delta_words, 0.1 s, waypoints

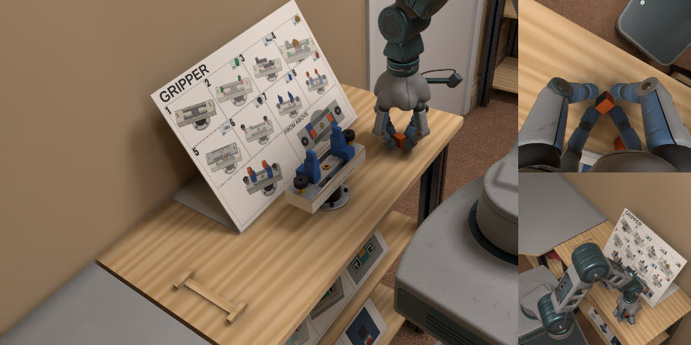R 200 700 908, 0 100 0, -84 0 -54, 31, tips 0 -25 158, 25 0 157, 0 25 158, -25 0 157. Base. Camera 722, -9 64 77, 99 14 0

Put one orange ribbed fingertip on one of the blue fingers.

R right 0 cw 1 close 7t500505500i495500500m500494500r505500500 B500500500
